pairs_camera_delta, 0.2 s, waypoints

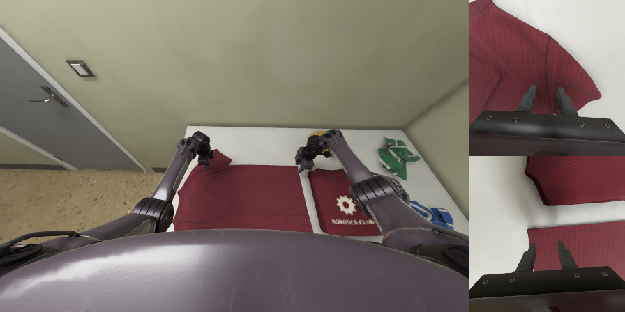R 355 62 864, 0 54 84, -1 84 -54, 40. L -149 44 863, 0 54 84, 1 -84 54, 39. Base. Head 0 57. Camera 1632, 0 -54 -84

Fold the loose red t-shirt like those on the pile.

R: position x=+0 y=-1 z=+0 rotation rx=+0.1 ry=+0.0 rz=+0.0 | L: position x=+1 y=-1 z=-1 rotation rx=+0.1 ry=+0.0 rz=+0.0 | base forward=+0 left=+0 turn_left=+0.0
